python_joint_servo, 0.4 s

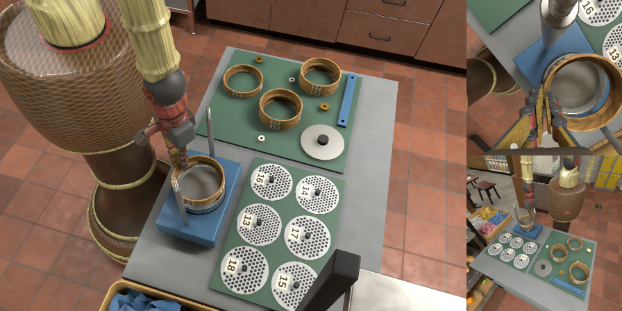R joints 54 43 -7 138 1 6 -87, 267 -329 143, 0 0 -100, 52 -85 0, 2. Torso joints 426. Base. Camera 329 -854 959, 7 54 -84, 99 -14 0
arm.servo_j([0.950, 0.749, -0.126, 2.416, 0.017, 0.098, -1.516])
arm.gripper.move(0.002)
torso.move(0.426)
base.move(0.000, 0.000, 0.000)

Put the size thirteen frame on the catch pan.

arm.servo_j([0.948, 0.796, -0.105, 2.391, 0.022, 0.054, -1.519])
arm.gripper.move(0.000)
